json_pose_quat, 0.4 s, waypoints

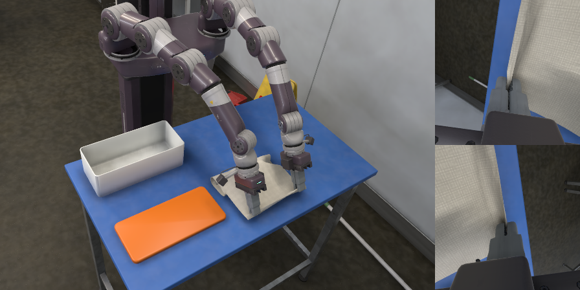R 714 -57 46, 50 -1 -86, 86 0 50, 2. L 711 133 49, 51 0 -86, -86 -1 -51, 6. Base. Camera 1210 -647 1016, -56 46 -69, 55 83 11
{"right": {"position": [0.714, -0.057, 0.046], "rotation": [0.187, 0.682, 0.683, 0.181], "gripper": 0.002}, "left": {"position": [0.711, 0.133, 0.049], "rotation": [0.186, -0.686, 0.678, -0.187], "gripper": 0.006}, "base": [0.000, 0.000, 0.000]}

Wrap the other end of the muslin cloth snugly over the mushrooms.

{"right": {"position": [0.714, -0.057, 0.038], "rotation": [0.188, 0.682, 0.683, 0.183], "gripper": 0.003}, "left": {"position": [0.711, 0.133, 0.039], "rotation": [0.187, -0.685, 0.679, -0.188], "gripper": 0.005}}
